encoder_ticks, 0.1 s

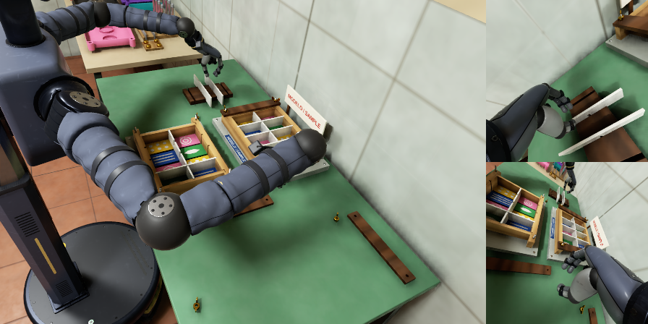R joints 59 87 -53 89 119 -75 -56, 460 -474 172, 0 0 -100, 57 82 0, 30, tips 15 24 124, 24 69 125, 6 69 125, -10 40 66, -21 39 60. L joints 83 38 -89 79 64 -54 37, 686 194 84, 0 0 -100, -98 19 0, 20, tips 15 -29 124, 23 -64 125, 7 -64 125, -10 -40 66, -21 -39 60. Torso joints 659. Base. Camera -32 -884 801, 48 55 -68, 80 -60 9
2721,3038,1450,3056,3397,1192,1408,30,15,24,124,24,69,125,6,69,125,-10,40,66,-21,39,60,2989,2485,1037,2943,2775,1430,2467,20,15,-29,124,23,-64,125,7,-64,125,-10,-40,66,-21,-39,60,659,0,0,2048

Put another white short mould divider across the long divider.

2722,3037,1450,3055,3396,1191,1409,30,15,24,124,24,69,125,6,69,125,-10,40,66,-22,39,59,2976,2481,1035,2936,2766,1442,2469,20,15,-29,124,23,-64,125,7,-65,125,-10,-40,65,-21,-39,59,659,0,0,2048
